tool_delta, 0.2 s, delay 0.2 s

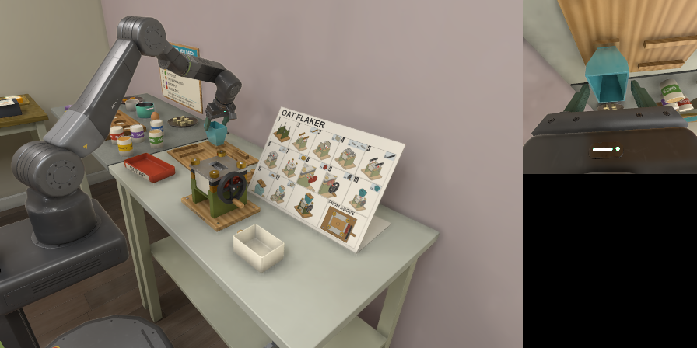R -184 473 1322, -31 87 39, -79 0 -62, 76. Base. Camera 1431, 1 47 88, 100 -2 0

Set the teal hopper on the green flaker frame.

R500500500500500500478 B500500500
